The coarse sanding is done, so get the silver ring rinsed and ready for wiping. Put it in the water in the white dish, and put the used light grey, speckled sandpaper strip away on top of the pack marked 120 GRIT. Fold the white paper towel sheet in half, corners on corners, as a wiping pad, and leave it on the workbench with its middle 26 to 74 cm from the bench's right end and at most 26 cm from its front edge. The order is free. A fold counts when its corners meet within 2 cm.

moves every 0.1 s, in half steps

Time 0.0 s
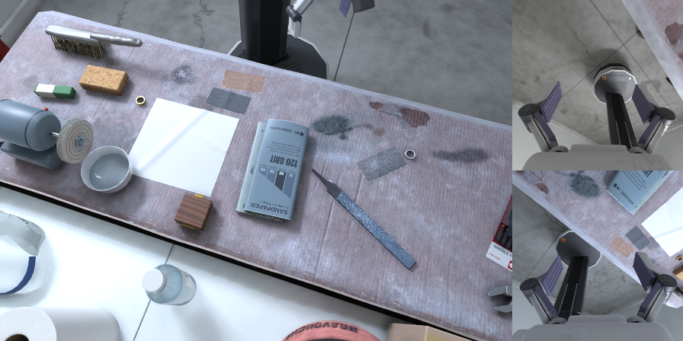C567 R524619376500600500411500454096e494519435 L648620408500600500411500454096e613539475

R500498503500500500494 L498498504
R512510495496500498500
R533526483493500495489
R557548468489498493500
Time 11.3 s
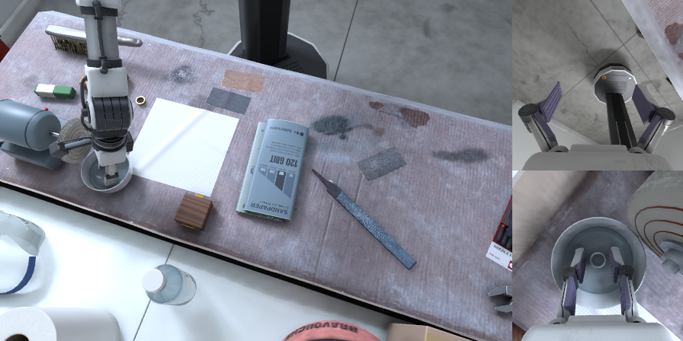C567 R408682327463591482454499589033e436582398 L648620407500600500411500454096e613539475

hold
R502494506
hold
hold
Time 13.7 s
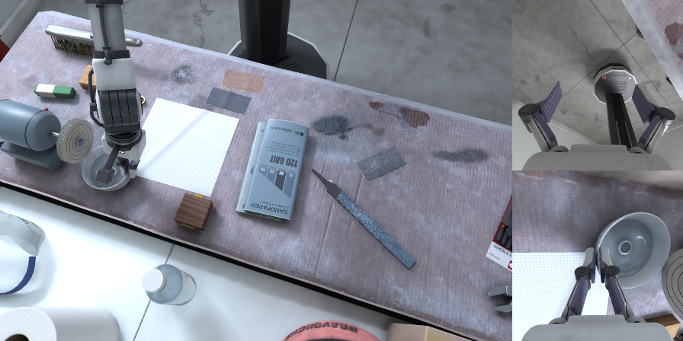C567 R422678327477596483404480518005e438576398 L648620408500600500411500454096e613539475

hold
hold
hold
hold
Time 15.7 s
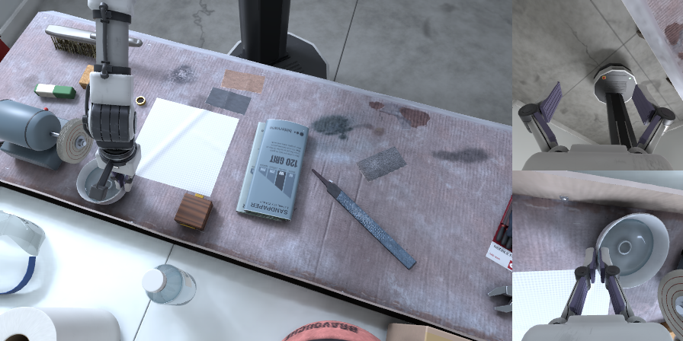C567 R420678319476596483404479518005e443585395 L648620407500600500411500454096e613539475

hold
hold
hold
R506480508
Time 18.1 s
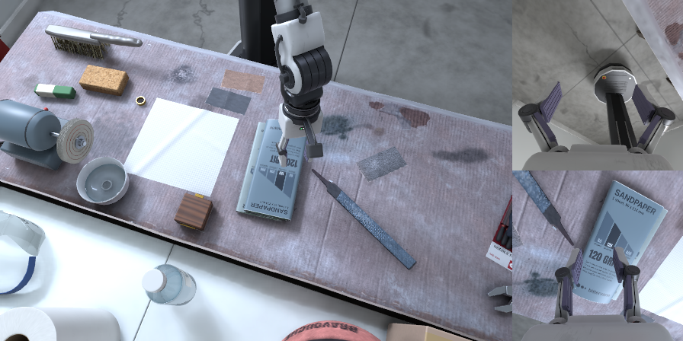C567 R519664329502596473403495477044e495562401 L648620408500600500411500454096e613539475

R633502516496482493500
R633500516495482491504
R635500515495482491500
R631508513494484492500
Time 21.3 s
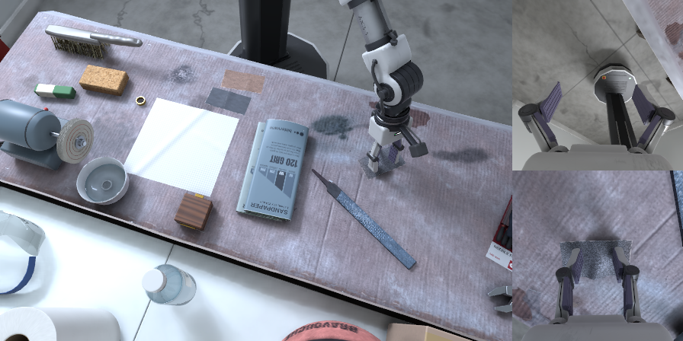C567 R570684335514594468409500459042e522594409 L648620408500600500411500454096e613539475

R495504504501500502490
R495506504500500500490
hold
R495506504
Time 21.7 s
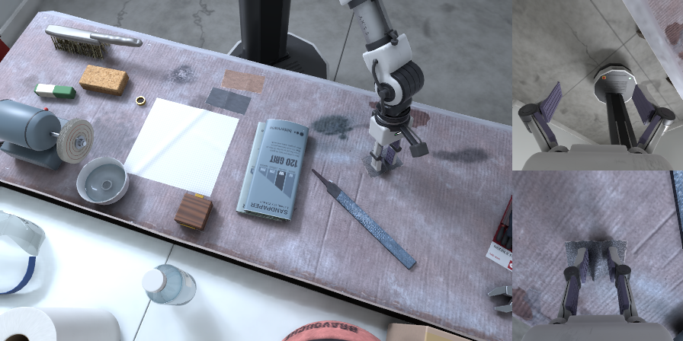C567 R570684335514594468409500459027e522594409 L648620408500600500411500454096e613539475

R495504504500500500490
R495504504500500500490
R495504504500500500493
hold
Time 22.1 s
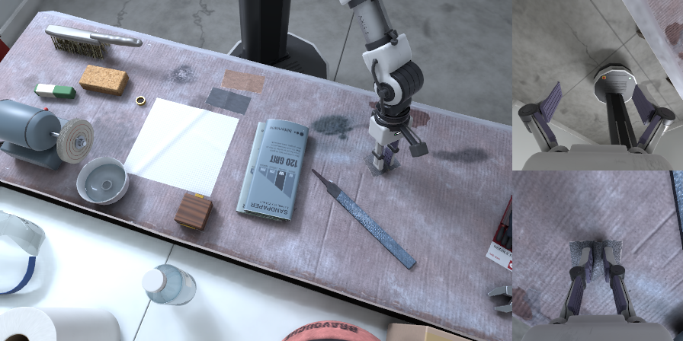C567 R570684335514594468409500459014e522594409 L648620408500600500411500454096e613539475

hold
hold
R495504504501500502493
R497504503501500502493
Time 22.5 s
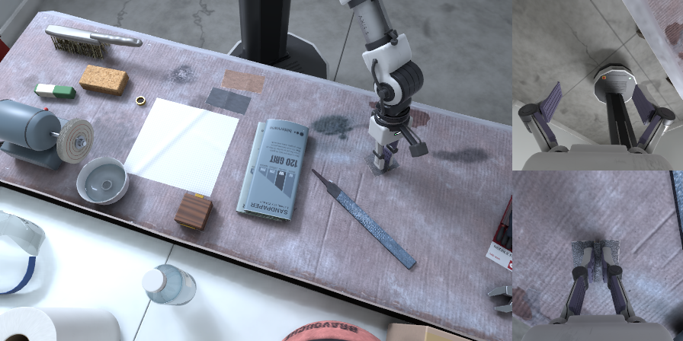C567 R570684335514594468409500459007e522594409 L648620408500600500411500454096e613539475

R497504503
hold
hold
R487470503
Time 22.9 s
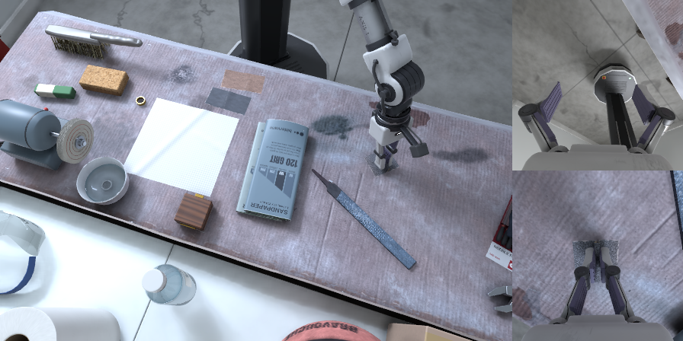C567 R570684335513594469409499459005e522594409 L648620408500600500411500454096e613539475

R473440502500498500490
R449410498500492500500
R425408501503484500500
R399422498503472500500
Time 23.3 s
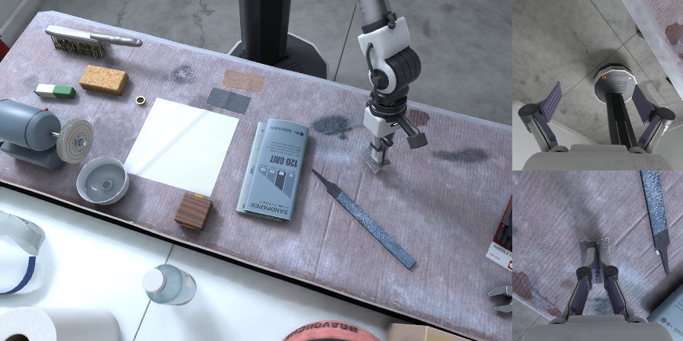C567 R562671335515594469411499455002e519577408 L648620408500600500411500454096e613539475

R384448496504464502500
R371476493504456502500
R370492492504454502500
R369498493501452502500
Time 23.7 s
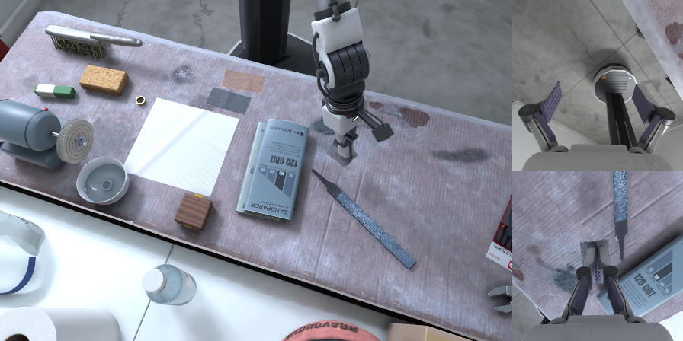C567 R540665333522595476425500434002e502564403 L648620408500600500411500454096e613539475

R370498494500452500500
R372504497499454498500
R380512497499458498500
R401528497499470498500
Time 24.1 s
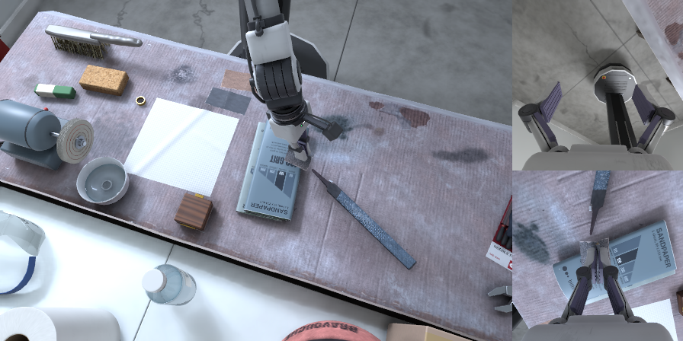C567 R517666332529594483448501415002e482562398 L648620408500600500411500454096e613539475

R426544496498480501500
R455552499498490501500
R473546499
R487528503
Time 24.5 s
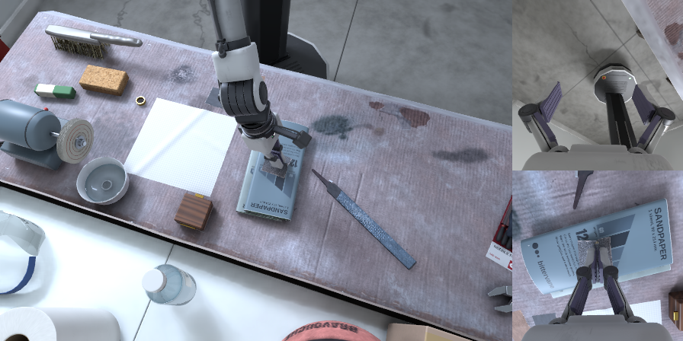C567 R506675331531594485456500410002e475569395 L648620407500600500411500454096e613539475

R495510504
hold
hold
hold
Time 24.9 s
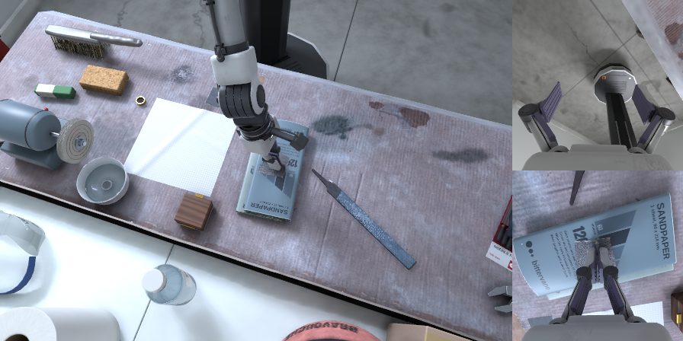C567 R505676331531594485456500410002e475570395 L648620408500600500411500454096e613539475

hold
hold
R504498502
hold
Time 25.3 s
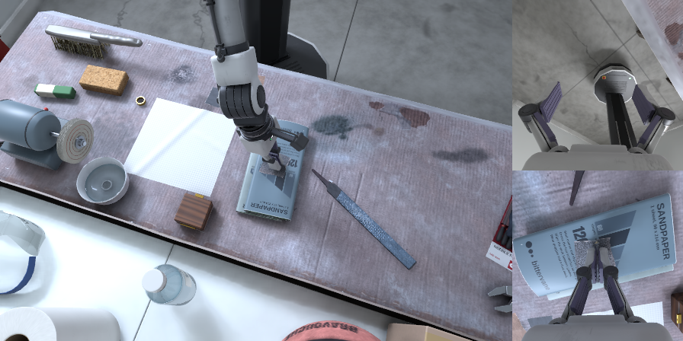C567 R506676331531594485456500410002e475570395 L648620407500600500411500454096e613539475

hold
R503498503
hold
hold
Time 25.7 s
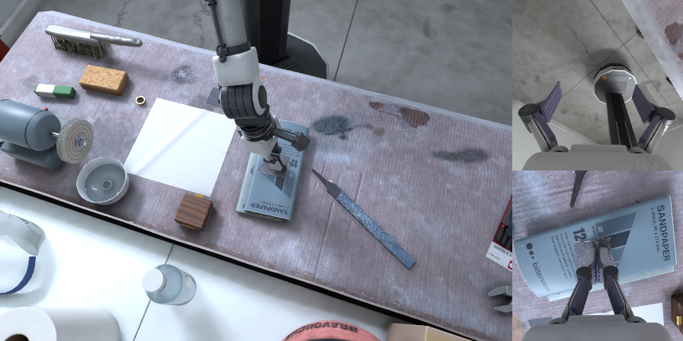C567 R506676331531594485456500410002e475570395 L648620407500600500411500454096e613539475

R500498503500498500528
hold
hold
hold
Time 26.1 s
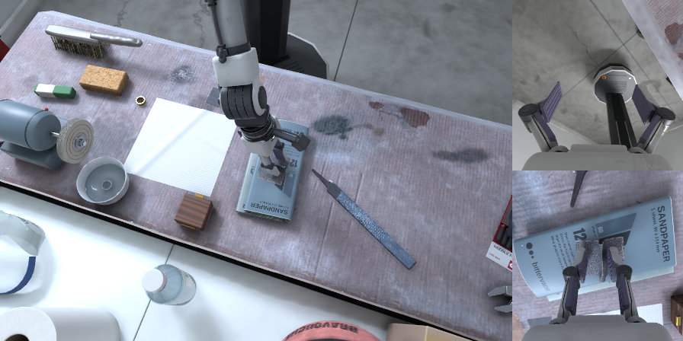C567 R506676331531594485457500410030e475571395 L648620407500600500411500454096e613539475

R500490503
R498464504
R488436502
R459430498502498506500
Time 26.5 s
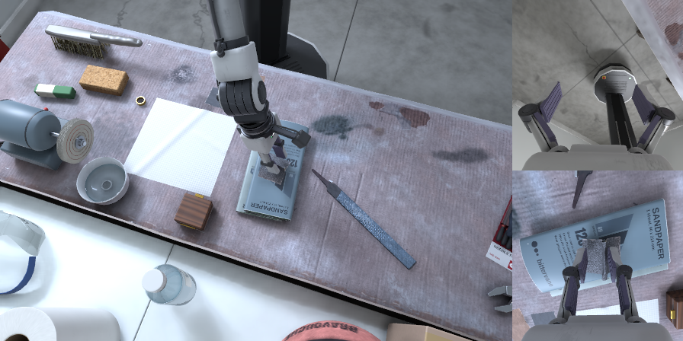C567 R506671331531594485457500410030e474566396 L648620407500600500411500454096e613539475

R424446493505496512500
R393474491506494516500
R375498488505492519497
R369510487507490520500
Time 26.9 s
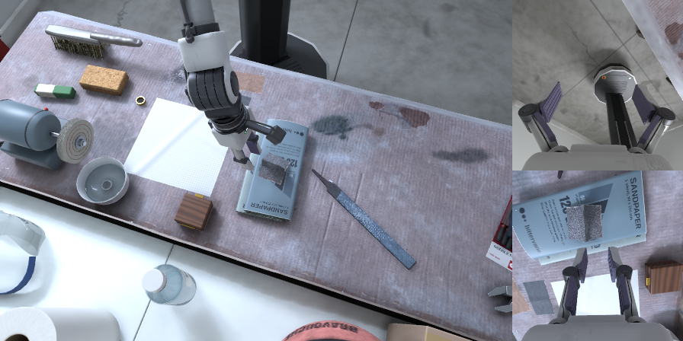C567 R489665329524596489460499408029e463564397 L648620408500600500411500454096e613539475

R369514487507490520500
R370512489507492520500
R369512490507492520500
R369510490508490522500
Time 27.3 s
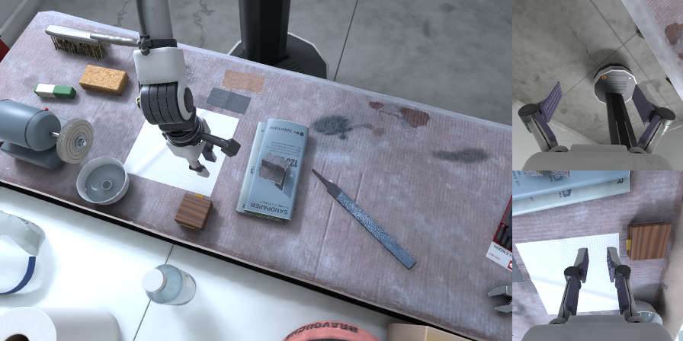C567 R464667325513599494466499406027e453570396 L648620407500600500411500454096e613539475

R374514491508490519500
R387526490507492518500
R408538493506494516500
R443550498
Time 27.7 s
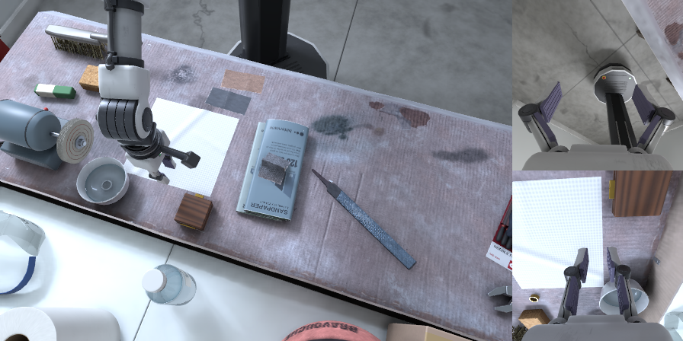C567 R443672323503600500471501404027e449582394 L648620407500600500411500454096e613539475

R474554501
R493554504
R501544504
R502526506
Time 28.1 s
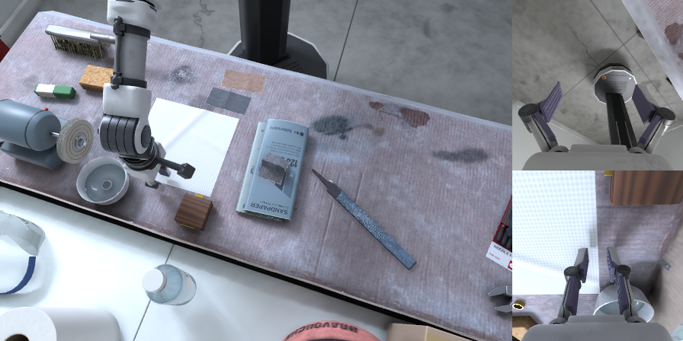C567 R440682322501600501472501404027e450593393 L648620407500600500411500454096e613539475

R502510506
hold
hold
hold
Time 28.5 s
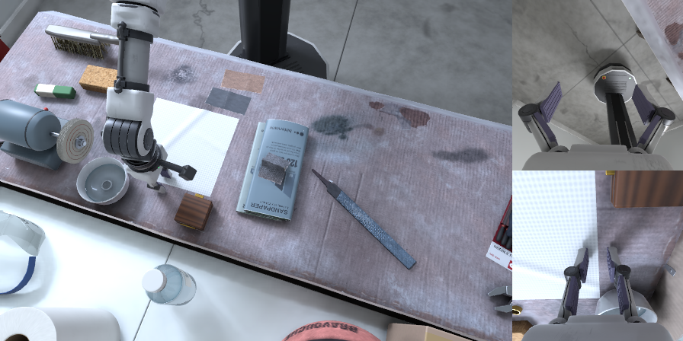C567 R440684322500600500472500404027e450595393 L648620407500600500411500454096e613539475

R500496506
hold
R499494508
R499494508
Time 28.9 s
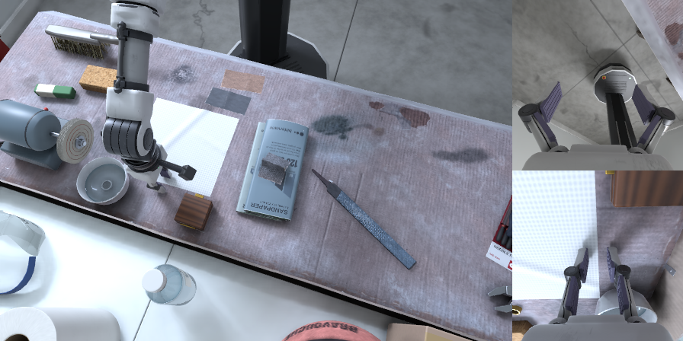C567 R440684323500600500472500404027e450594393 L648620407500600500411500454096e613539475

hold
hold
hold
R502498506
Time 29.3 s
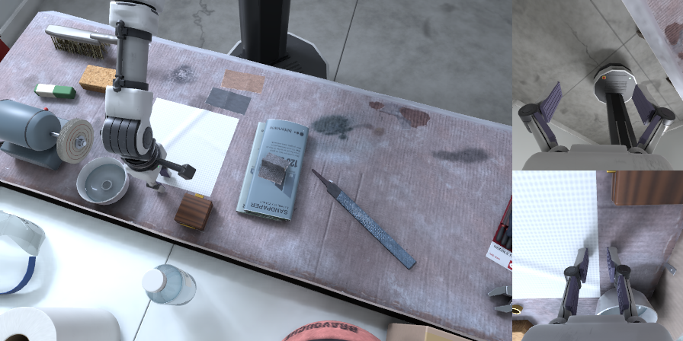C567 R439684323501600500472500404027e450594393 L648620407500600500411500454096e613539475

R504506507
R505512509
R505514509
R504512507
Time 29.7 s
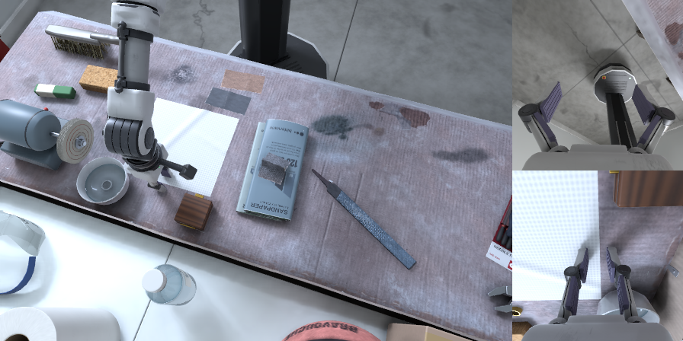C567 R440685323500600500472500404027e450595393 L648619408500600500411500454096e613539475

R502508506
R501506504
R502506509
R504506515500500500485
